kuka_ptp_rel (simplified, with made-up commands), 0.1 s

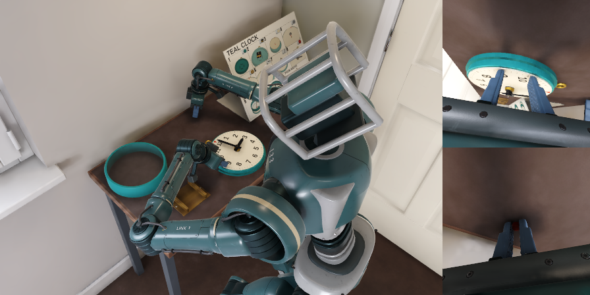R joints 57 21 -36 55 -135 90 163, 628 -254 14, 15 9 -99, -51 86 0, 12. L joints 61 21 -79 99 81 -59 -27, 390 -89 37, -9 -62 -78, 99 -13 -1, 40. Torso joints 334. Base. Camera -155 643 1093, 40 -55 -74, -81 -58 -1

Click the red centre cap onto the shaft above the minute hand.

R: PTP_REL {A1 0.19, A2 0.13, A3 0.05, A4 0.43, A5 0.11, A6 0.50, A7 0.19}
R: GRIP(0.0)
L: GRIP(40.5)
